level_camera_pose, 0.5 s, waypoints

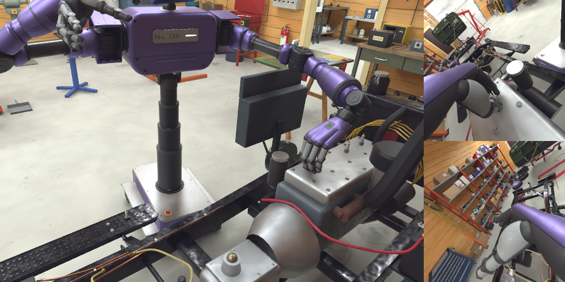R -357 185 1140, 80 27 -54, -59 14 -79, 168, tips 26 -19 216, 37 182 218, 7 183 219, -22 184 213, -49 181 180. L 505 782 1270, -1 100 -2, 92 2 39, 26, tips 26 -56 218, 37 -107 219, 7 -108 219, -22 -109 213, -48 -112 192. Camera 1677, 2 47 88, 100 -5 0
R411546535580527446441514421168t500500500i500500500m500500500r500500500l500500500 L626696567499600498592502539026t500500500i500500500m500500500r500500500l500500500

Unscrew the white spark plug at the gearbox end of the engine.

R411546535580527446441514420168 L626695567500600500591500542019t500495500i500503500m500504500r500504500l500506499
